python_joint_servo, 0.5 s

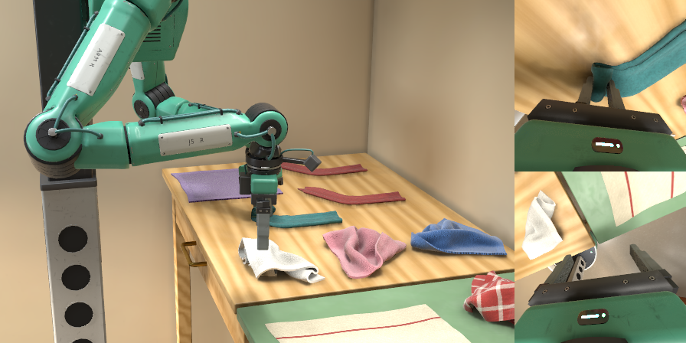R joints -40 26 26 128 36 -96 13, 223 -458 309, -2 1 -100, -25 -97 0, 110. L joints 7 15 -54 97 15 -83 89, 360 26 163, 5 -8 -100, 57 -81 9, 27. Torso joints 885. Base. Camera -136 -1748 846, 25 92 -30, 97 -26 0
right.servo_j([-0.692, 0.456, 0.448, 2.237, 0.628, -1.684, 0.221])
right.gripper.move(0.110)
left.servo_j([0.119, 0.266, -0.950, 1.691, 0.254, -1.449, 1.560])
left.gripper.move(0.027)
torso.move(0.885)
base.move(0.000, 0.000, 0.000)

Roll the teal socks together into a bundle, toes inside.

left.servo_j([0.115, 0.268, -0.950, 1.695, 0.252, -1.444, 1.561])
left.gripper.move(0.018)
